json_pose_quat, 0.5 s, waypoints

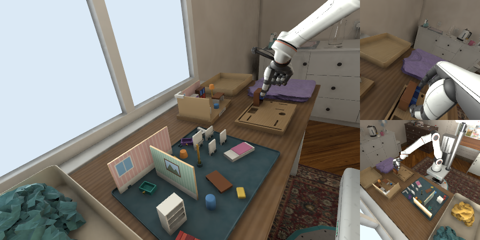R 528 -431 102, 29 2 -96, 3 -100 -1, 35, tips 22 28 177, 21 103 178, 9 64 89, -14 61 80, -31 59 72. Base. Camera 267 529 486, 60 -65 -47, -78 -61 -14
{"arm": {"position": [0.528, -0.431, 0.102], "rotation": [0.007, -0.989, -0.012, -0.146], "gripper": 0.035, "thumb": [0.022, 0.028, 0.177], "index": [0.021, 0.103, 0.178], "middle": [0.009, 0.064, 0.089], "ring": [-0.014, 0.061, 0.080], "little": [-0.031, 0.059, 0.072]}, "base": [0.000, 0.000, 0.000]}

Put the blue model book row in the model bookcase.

{"arm": {"position": [0.534, -0.431, 0.101], "rotation": [0.007, -0.984, -0.012, -0.177], "gripper": 0.020, "thumb": [0.022, 0.043, 0.174], "index": [0.023, 0.089, 0.176], "ring": [-0.014, 0.061, 0.079], "little": [-0.030, 0.059, 0.072]}}
